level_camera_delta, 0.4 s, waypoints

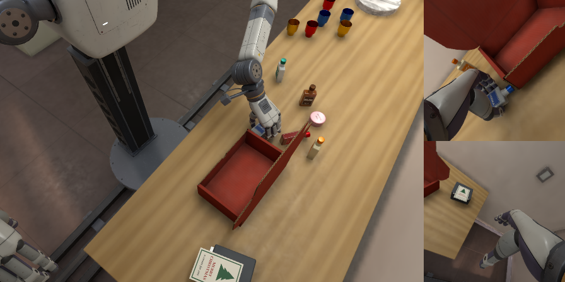R -316 509 87, 0 100 0, 76 0 -65, 96, tips 15 -12 123, 21 106 124, 4 106 125, -13 107 122, -28 104 102. L 168 804 512, 4 100 3, -64 0 77, 44, tips 15 -13 124, 21 -74 126, 4 -70 126, -12 -68 122, -28 -90 109. Base. Camera 823, 0 86 51, 100 0 0

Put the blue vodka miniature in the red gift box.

L503484504500503500493t500492499i500506500m500501499r500500499l500500500 B500500500
